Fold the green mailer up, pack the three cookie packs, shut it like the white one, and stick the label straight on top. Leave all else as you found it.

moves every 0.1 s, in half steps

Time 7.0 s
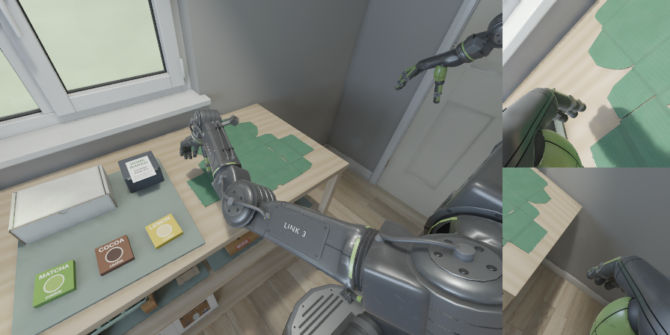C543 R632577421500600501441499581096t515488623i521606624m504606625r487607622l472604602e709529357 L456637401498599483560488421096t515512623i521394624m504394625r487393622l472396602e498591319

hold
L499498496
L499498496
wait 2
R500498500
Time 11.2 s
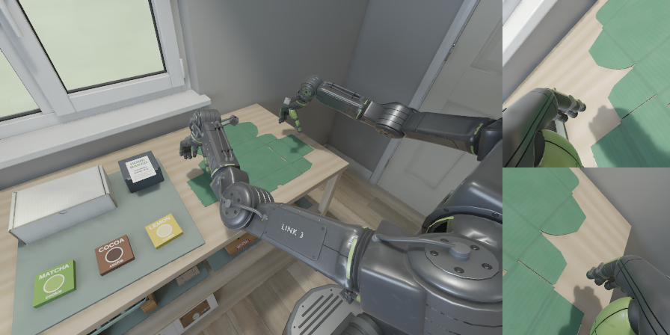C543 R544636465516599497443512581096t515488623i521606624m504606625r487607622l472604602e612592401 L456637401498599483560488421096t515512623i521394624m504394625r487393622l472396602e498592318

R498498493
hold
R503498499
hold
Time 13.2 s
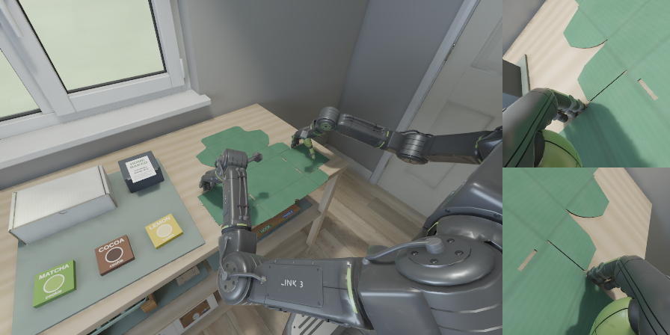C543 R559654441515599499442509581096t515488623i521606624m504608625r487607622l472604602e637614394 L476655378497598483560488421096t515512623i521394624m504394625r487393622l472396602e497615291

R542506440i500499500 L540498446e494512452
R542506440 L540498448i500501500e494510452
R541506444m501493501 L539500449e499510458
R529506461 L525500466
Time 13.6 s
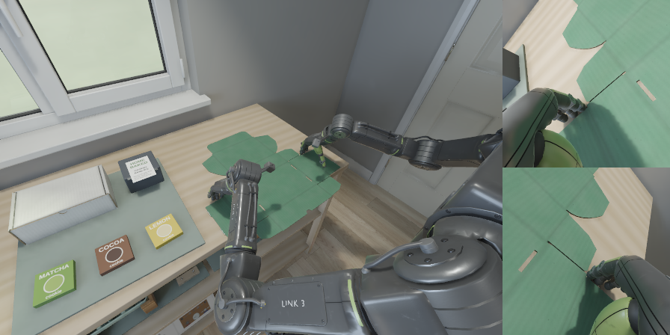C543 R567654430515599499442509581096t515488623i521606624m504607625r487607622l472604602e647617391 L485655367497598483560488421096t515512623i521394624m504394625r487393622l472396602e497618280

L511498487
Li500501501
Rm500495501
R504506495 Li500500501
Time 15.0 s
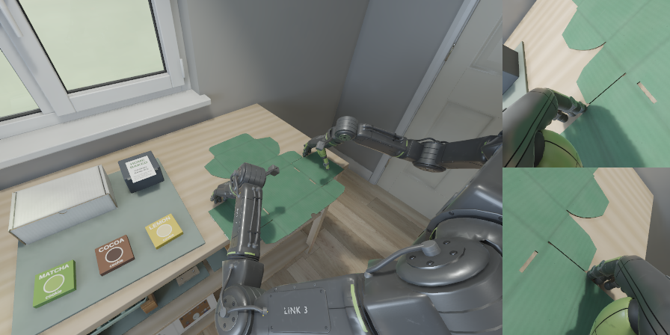C543 R569654427515599499443510581096t515488623i521606624m504608625r487607622l472604602e649618389 L486655365497598483560488421096t515512623i521396625m504391625r487393622l472396602e498618278

Rm500495501 Lm501501501 B479500500
Rm500493501 Li500496498m501503501
Rm500494501 Li500499500m500502501
Li500501500
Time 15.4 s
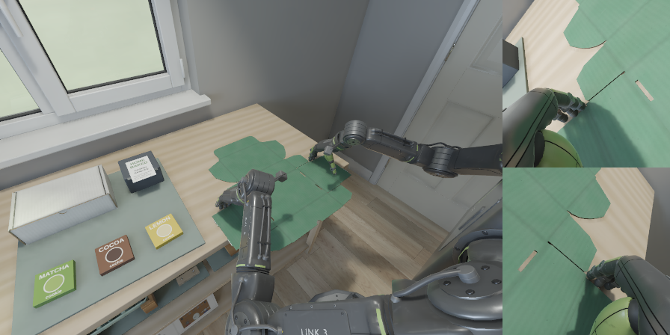C543 R573654421516599499443510581096t515488623i521606624m503601626r487607622l472604602e653618384 L491655359497598483560488421096t515512623i521392623m505393626r487393622l472396602e501618273

Li500502501m499501500
Rm501504500
Rm501508500
Rm502510500 Lm500497499
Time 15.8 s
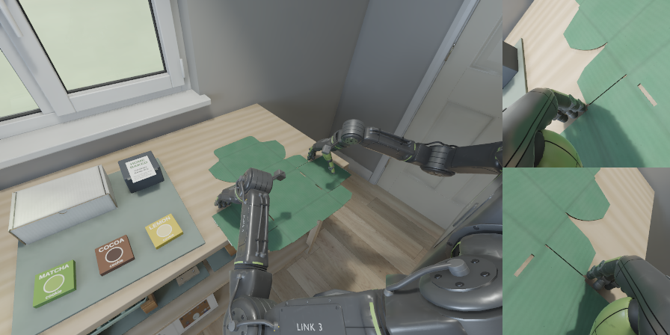C543 R573654422516599499443510581096t515488623i521605624m503598626r487607622l472604602e652618385 L490655360497598483559488421096t515512623i521394624m504395626r487393622l472396602e501618274

Rm502511499
Rm502512499
Rm501512499
R501494503497502501500m501511499 L504494501t500494501i500510501m500507500r500507500l500505503
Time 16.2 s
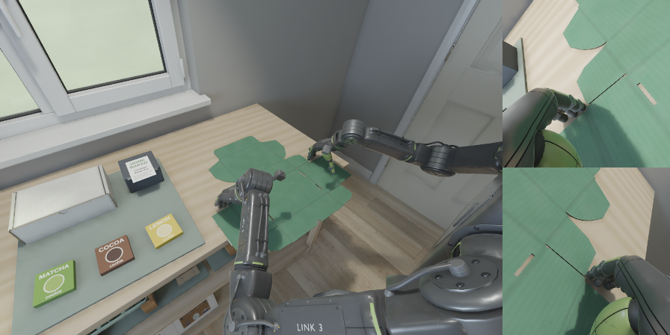C543 R573654422516599499443510581096t515488623i521605624m504605625r487607622l472604602e652618385 L490655360497598483559488421096t515512623i521395624m504394625r487393622l472396602e501618274

R506478508489506509500m501511499 L514474509503504499500t500489501i500515501m500513500r500512500l500509505
R510462516480508517500t500507501i500490501m500493500r500493500l500495503 L531458516507510498500t500485501i500514501m500513501r500512500l500509504
R507460517476510522500t500506502i500492502m499494501r500491500l500494503 L559468519509514497500t500487500i500511500m500513500r500512500l501510504
R502468520476512524500t500522504i500484502m499487501r500491500l500494503 L583490522512518495500t500495500i500505500m500505500r500505500l501508503
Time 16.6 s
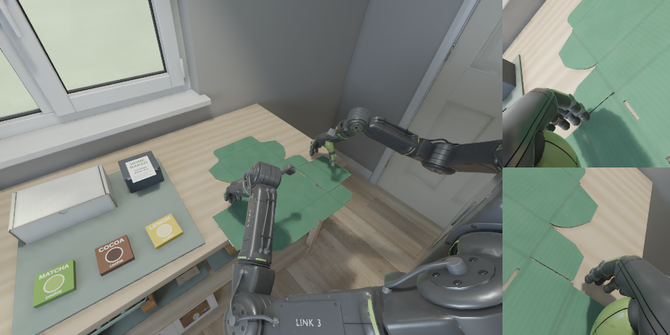C543 R573647425502599484447515583093t515493625i521597625m504605625r488599622l472599605e654616386 L499650364498599488553491416070t515496624i521413626m504410625r488409622l472408608e501618275

R497478522476512524500t500505500i500498500m499495500r500496500 L593504523514518496500t500495500i500504500m500505500r500505500
R494484525476512524500t500501499m500496500l500501500 L593506525514518494500t500494500m500501500r500504500l500503501
R490488524476512522500t500494498m500496500l500499501 L591506524513518493500t501481499i500508500m500505500
R490490524476512522500t500512501i500493501m500494500 L585508523512518495500t500492500i500504500m500503500
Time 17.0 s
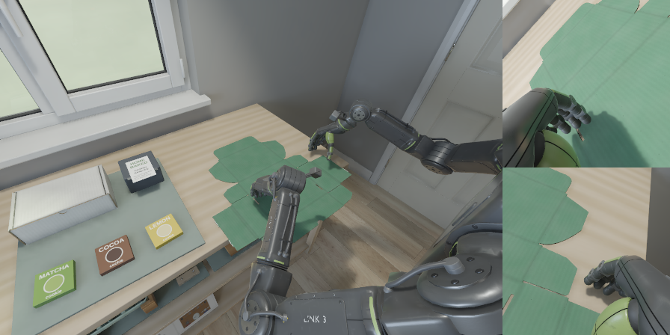C543 R571645429486594468451521584084t515498625i521595625m504599625r488597622l472599605e654616386 L517651369501600497542497409059t515488624i521416626m504413625r488413622l473412609e508624277

R490488524476512522500t500499500i500501500m500497500 L566514517510514495500t500504500i500499500m500502500
R493488523476512522500i500502500m500499500 L541522509508508496500
R491488522476512522500 L518532504
R491490520476512522500 L504534499
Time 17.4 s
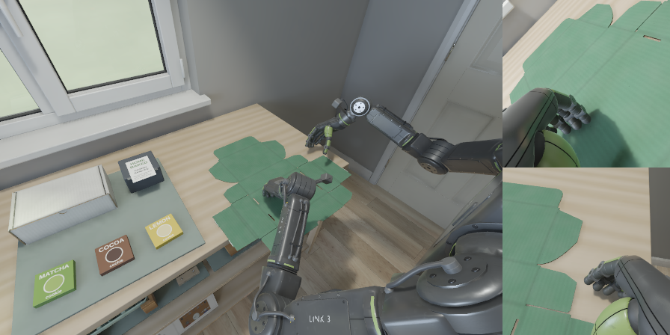C543 R568642435465581453454530584083t515498625i521596626m504596625r488597622l472596607e651616387 L527656372503600503536502407062t515493624i521415626m504416625r488414622l473412609e512627277

R491490522476512522500 L501522498500502500500i500499500
R490492524476512522500 Lm500498501
R488492524476512522500 Lm500497501
R489492522476512522500 Lt500498501
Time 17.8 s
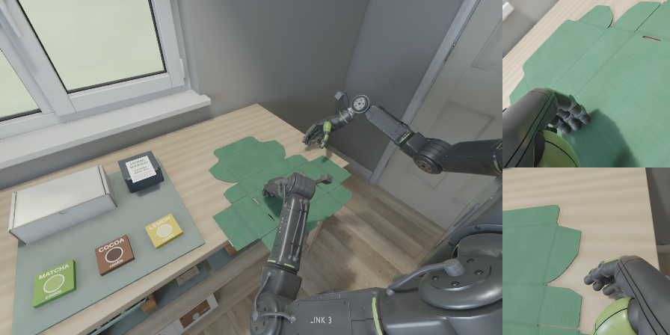C543 R566639439449564443456537582083t515498625i521596626m504596625r488597622l472596607e647615387 L527656373503600503535502406062t515493624i521415626m504417624r488414622l473412609e512627277

R489492522478512522500
R489492522478512522500 L501522492500500500500i500498500m501496502
R486496517476512522500 L501522492510500507500m501495502
R485500514476512522500 L501522490520500515500t500498500e506512460
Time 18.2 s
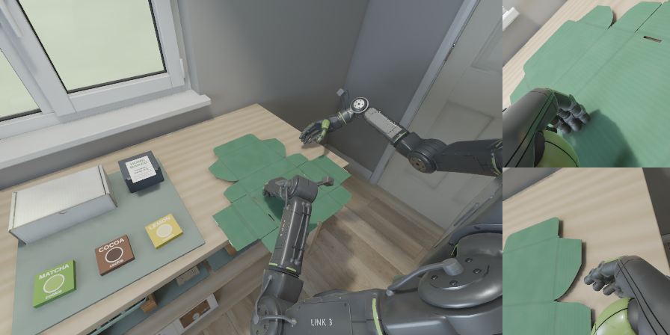C543 R563638443434543439456544578083t515498625i521596626m504596625r488597622l472596607e643615388 L527656373499600508535508407063t515494625i521414626m504417625r488414622l473412609e513628276

R481500513476512522500 L504522489524500518500m500496502
R481500513476512522500 L501524490524500518500t500491500i500504500m500499501
R481502513476512522500 L501524492524500518500t501484499i500508500m500502500
R481504513474512521500 L498524493526500519500
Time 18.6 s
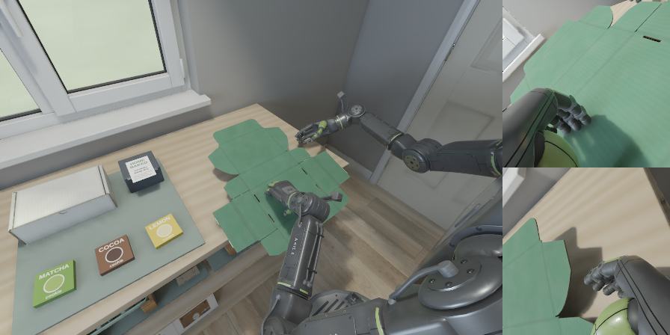C543 R559637446423520439454550574083t515498625i521596626m504596625r488597622l472596607e638614388 L528655372486595527532530410060t515492624i521418626m503417625r488414622l473412609e515630268

R479504512474512521500 L497524495526500519500t501487500i500504500m500501501
R473504506479510521500 L495524496522500517500t501491500i500501500m501500501
R446502479488506513500 L494524498513500511500t500495500i500499500
R421500452 Lt500497500m501499501
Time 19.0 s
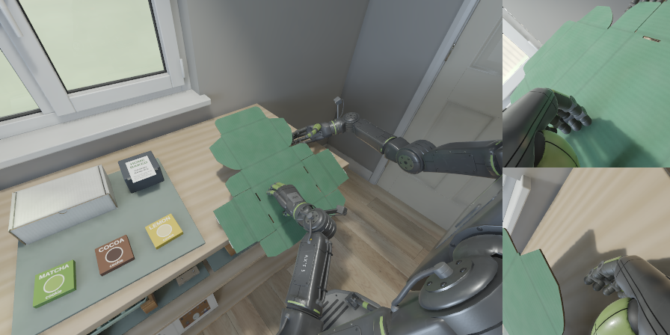C543 R552637445419502442452553570083t515498625i521596626m504596625r488597622l472596607e632615386 L529655371477589539528545415056t515489624i521419626m504417625r488414622l473412609e520633260

R408502439 Lt500499500i500498500
R418498441502500501500t500497500i500503500m500503500r500503500l500504498 L490524505496498499500t500500501i500498500
R459484456507496513500 L489524507486498491500i500498500m500499501
R503472471514490523500t500494500i500506500m500506500r500506500l500506497 L487524507478500485500t500501501
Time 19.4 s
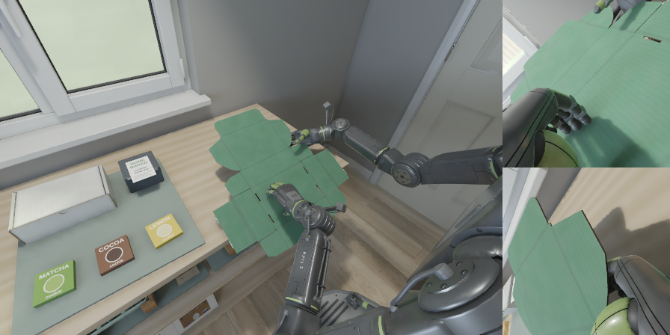C543 R538634432420500440448548570089t515495625i521599626m504598625r488599622l472598606e627621378 L528655371481592535530539413057t514489625i521417626m504417624r488414622l473412609e519633262

R523474480516486528500 L489526507474500483500
R526478479516484528500t500493499i500506499m500507500r500507500l500506497 L489528507472500483500e476484536
R526480477519482527500t500495499i500504499 L490530505471500480500i500498500m501498501
R526482477519482525500i500502499r500503500 L491530503469500480500t501501500
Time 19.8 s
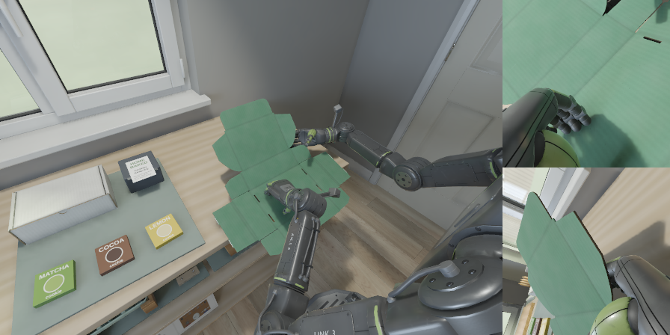C543 R543630427427493432433529568096t515488623i520607624m504605626r487607622l472603603e628624376 L528655372491597521533522408057t514490625i521418625m503418624r488414622l473412609e514630270

R527484475519478521500 L493532502469500480500
R527488475520476517500i501499500 L494532500470500482500
R527490475524476512500i502498501 L497532497478500489500
R527494473525478508500
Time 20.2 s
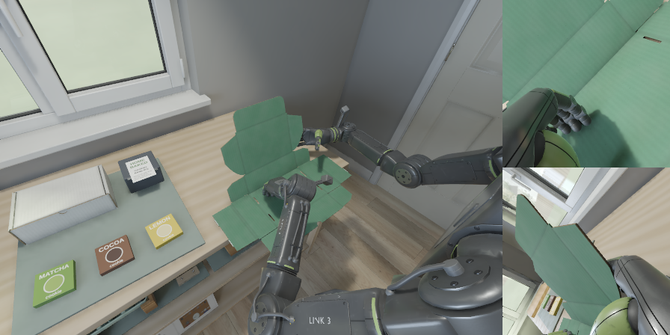C543 R549627421440496420420510559096t515488623i520609623m504606626r487607622l472604603e629622378 L527656373502600505535504406057t515490625i521418625m504418624r488414622l473412609e512627277

R527496473528478505500i502496502
R525500472530480499500
R524502472531482495500i500495502 L501530492494500498500
R524506472531484495500i500495501
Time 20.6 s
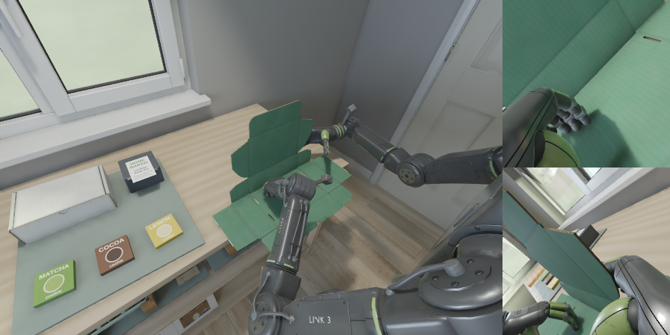C543 R556628415454517413411497546096t515488623i522607624m504607625r487607622l472604603e632622379 L527656373502600504535503406057t515490624i521418625m504418624r488414622l473412609e511627277

R522508476533484496500i499495501
R522510478532484493500
R519512479532486491500e529500503
R519514479532486491500i498495501
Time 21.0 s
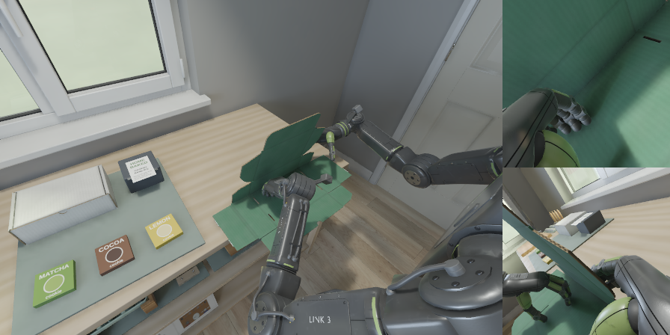C543 R561631410464541416407491535096t515488623i522605624m504607625r487607622l472604603e638623379 L527656373503600504535503406057t515490624i521418625m504418624r488414622l473412609e512627277

R519516481532486493500i498494502
R512522487532486493500i498492503
R497536516534490492500i499491503
R487548542536496492500
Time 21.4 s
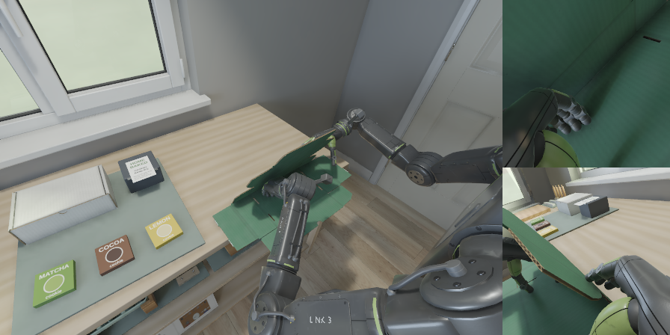C543 R564637410473559424404489526096t515487623i521601626m504607625r487607622l472604603e640622380 L527656373502600504535502406057t515489624i521417625m504417624r488414622l473412609e512626277

R493552550536496492500i499494501
R506550548536494492500
R516542541536494492500
R521534532534492492500i500497501
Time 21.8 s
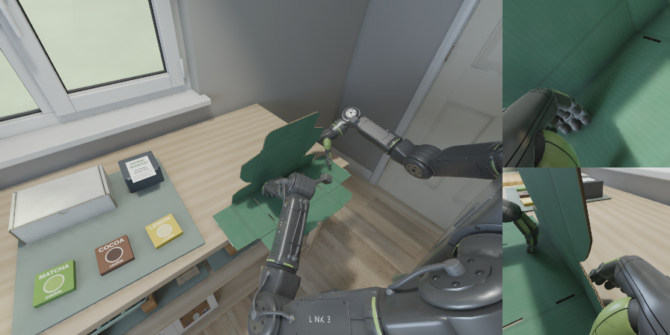C543 R565649421480581444402488518096t515487623i520599626m504607625r487607622l472604603e639618384 L527656373503600503535502406057t515489624i521417625m504417624r488414622l473412609e512626278

R525524520534490492500
R524512510536488492500
R520498502536484492500i501495501
R512486495534482492500
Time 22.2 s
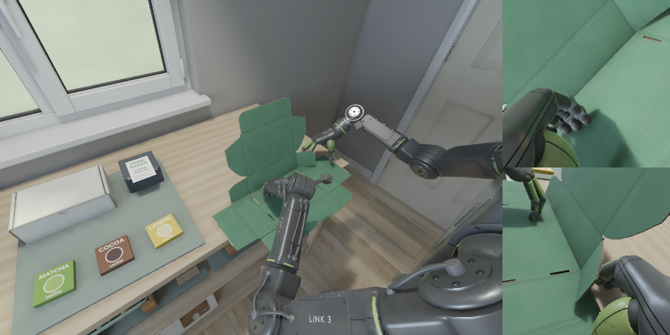C543 R570651424490593466401491505096t515487623i520596627m504607625r487607622l472604603e644618384 L527656373503600503535502406057t515490624i521418625m504417624r488414622l473412609e511626278

R503478490534482492500i502499500
R496474486533480494500i502501500
R488474484531480495500
R483478482528480496500i501502500
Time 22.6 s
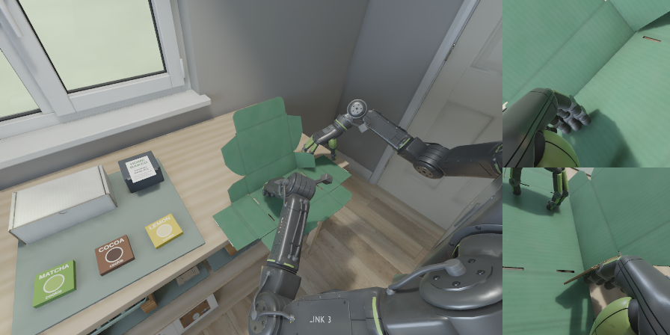C543 R570646422498599489401497489096t515487623i521597627m504606625r487607622l472604603e647618385 L527656373503600503535502406058t514490624i521418625m504417624r488414622l473412609e512626278

R477482480530480499500i500501499
R475484480531478501500i500502499
R471490480530478503500i500506498
R466496483529480507500i500508498
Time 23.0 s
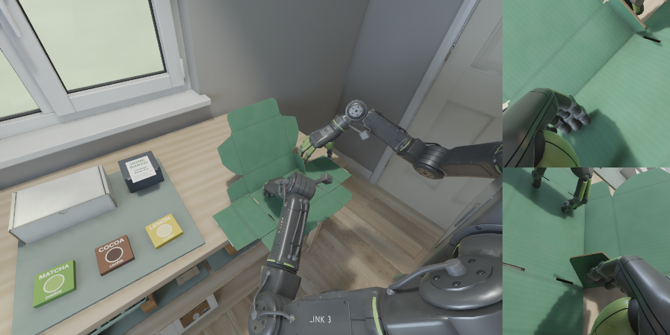C543 R564644419497599511404500474096t515487623i521601625m503605626r487607622l472604603e647619384 L527656373503600503535502406058t514490624i521417625m504417624r488414622l473412609e512626278

R462502486531482510500m501502499
R464508489531482510500
R464512493530484512500m501502499
R466516495530484512500
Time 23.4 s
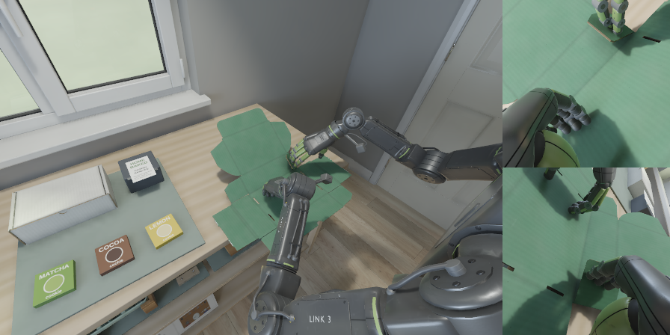C543 R556645418486594533408500462096t515487623i521605624m504606625r487607622l472604603e646621382 L527656373503600503535502406058t515489624i521417625m504417624r488414622l473412609e511626278

R465514491530486512500m500502500
R460508481525488512500
R456496461518492510500
R460484454511494506500t500507501i500491501m500493500r500493500l500495503
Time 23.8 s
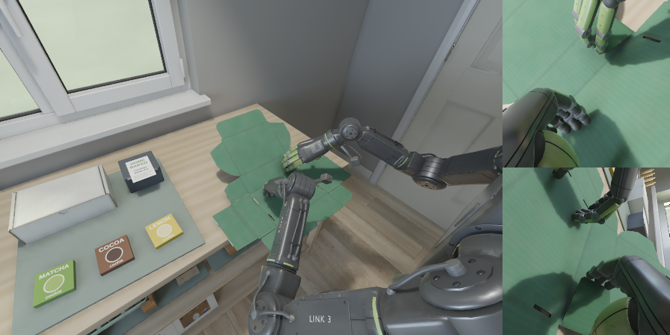C543 R547646412476585546411500454096t515488623i521605624m504607625r487607622l472604603e645624378 L527656373503600503535502406058t515489624i521417625m504417624r488414622l473412609e511626278

R488484477504496501500t500512501m500488500r500488500l500492504
R519488506498496499500t500508501i500492501m500488500l500496502
R534492519494496498500t500506500i500496500m500495500r500496500l500497502
R532492518494496498500t500506501i500496500r500498500l500498501
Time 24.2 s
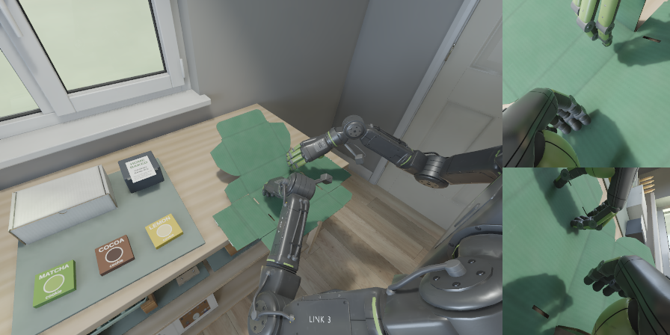C543 R551643413475586544412500452081t515499624i521594625m504595625r487596622l472598606e647624379 L527656373503600503535502406058t515489624i521417625m504417624r488414622l473412609e512626278

R519494512t500514501i499492501m500498500
Rt499500500i499500500m500499500
Rt500496499i500502500
Rt500493499
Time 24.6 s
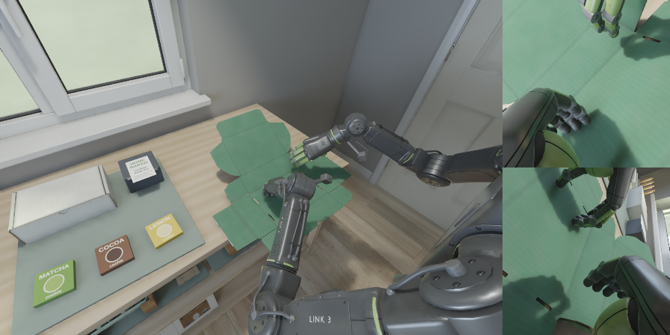C543 R553643414475586544413500451077t515501624i521593626m504594625r488595622l472595607e649623380 L527656373503600503535502406058t515489624i521417625m504417624r488414622l473412609e512626278

R497500501t501506500i500494500m500493500r500494500l500494502
R493502502t500512500i500489500m500488500r500489500l500489502
R489504501t500512500i500489500m500488500r500489500l500488501
R487504500501502498500t500511500i500489500m500488500r500489500l500490500
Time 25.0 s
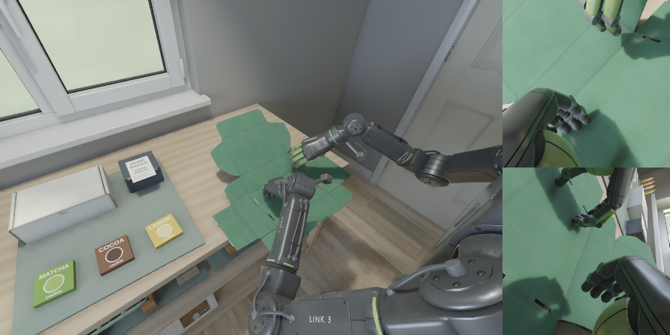C543 R552643414475586544413500451058t515511624i521583626m504583625r488585622l473583610e648623380 L527656373503600503535502406058t515489624i521417625m504417624r488414622l473412609e512626278

R487502502501504498500t500510500i500488500m500488500r500488500l500490499
R487502502500504500500t500510500i500489500m500489500r500488500l500495500
R489504501t500504500i500494500m500495500r500495500l500495500
Rt500503500i500497500m500497500r500496500
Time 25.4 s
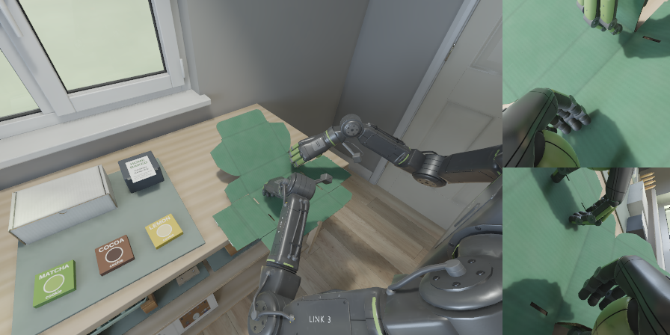C543 R549644414477587544412500453035t515521625i521571626m505571625r488572622l473574609e646623380 L527656373503600503535502406058t515489624i521417625m504417624r488414622l473412609e512626278

Rt500500499i500498500m500499500
Rt501509498i500493498m500497499r500496500l500496500
Rt502521495i500488497m500494498r500493500l500492500
R498500499t503534488i500482494m500490497l500493500
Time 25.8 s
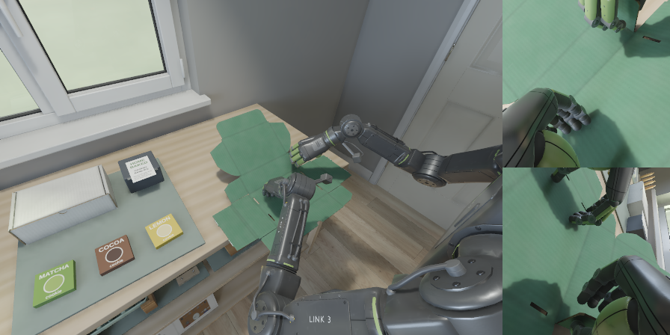C543 R549644414477586544412500453015t516534622i521561623m505566624r488566622l472568609e646623380 L527656373503600503535502406058t515489624i521417625m504417624r488414622l473412609e512626278

Rt504536483i499480493m500488496r500495500l500495500
Rt503524487
Rt503520489i499482493m500492498r500495500l500495500
Rt503520489i500480492m500491498r500494500l501497499
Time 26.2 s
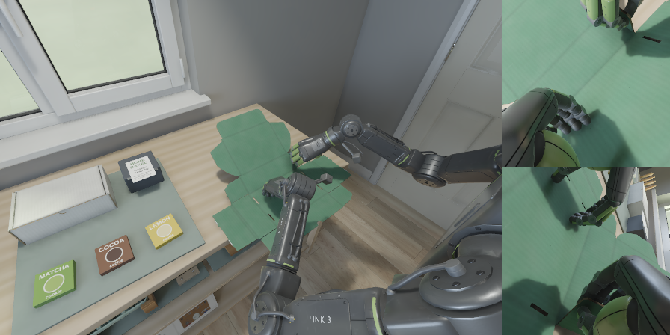C543 R549644414477587544412500453000t516546618i520557623m504559623r487562622l472565610e646623379 L527656373503600503535502406058t515489624i521417625m504417624r488414622l473412609e512626278

Rt503522489i500480492m500491498r500494500l501496499
Rt504525486i501479491m500491497r501493497l501496499
Rt505527485i503478491m501490497r501492497l500498500
R499500504500502500500i501478490
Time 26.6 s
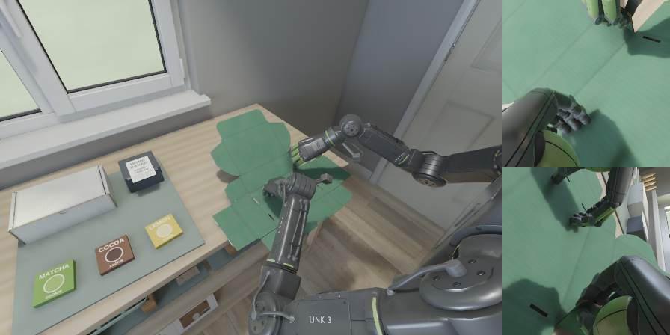C543 R549644413477587544412500453000t516544620i520555624m504557624r488559622l473563609e645623380 L527656373503600503535502406058t515489624i521417625m504417624r488414622l473412609e512626278

Rt505528484r500494498l499498500
hold
R499506496500510500500
R500514481500526500500
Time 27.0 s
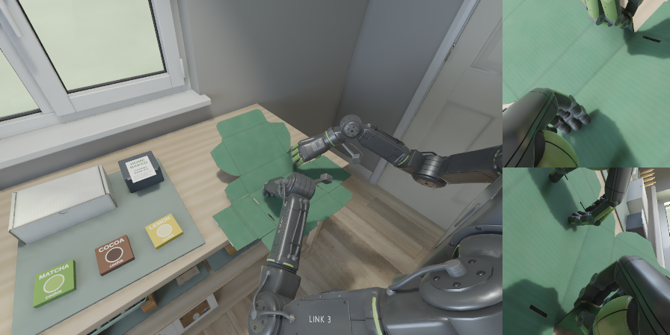C543 R549644413479587546410500457000t516543620i522554624m505557624r487559622l472563609e645623379 L527656373503600503535502406058t515489624i521416626m504417624r488414622l473412609e511626278

R498522472500536500500e495536456
R496526472500538500500t505530482i498481490l500497499
R495530475498538499500
R493532477498540499500
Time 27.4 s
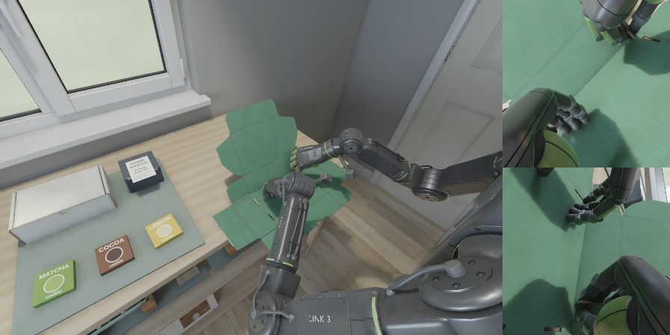C543 R548648408491586550402500482000t514544620i520554624m505556624r487559622l473564609e643630370 L527656373503600502535501406058t515489624i521415626m504416625r488414622l473412609e511626278

R495536482498534499500
R497542484497522501500t508529482i499479489m500491495l499498500
R500548485496512499500
R502552488496506499500t507528483i499476487m500491495r501497499l500499500
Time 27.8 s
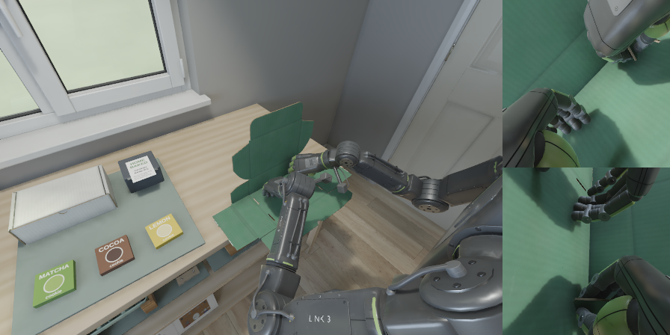C543 R548654405497585552400499497000t516545620i521556625m505555623r488555621l472561609e641634363 L527656373503600502535500406058t515488624i521415626m504416625r488414622l473412609e511626278

R504548489t505528483i499479489m500492496r501496498l501498500 L495508490t500505501i500497501m500497501r500498500l500498499
L488474486500504500500t501514501i500489501m500489501r500490501l500491497
L461460477502516501500t500521499i500483499m500484500r500482500l500487495
L432472464503528503500t500518498i500484498m500482499r500486500l500487494
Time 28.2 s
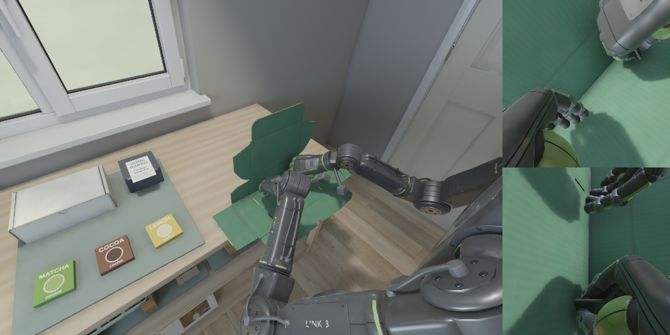C543 R547654405495585553400496497000t515544620i519555624m505555623r488554620l473559609e641635362 L524651369503600501530500404081t515501625i521404626m504405626r488404623l472404606e508624275

L414492452501536504500t500511498i500490498r500490499
L411498449499538502500
L411498451499538502500
L414500452499538502500r500499500l499498499
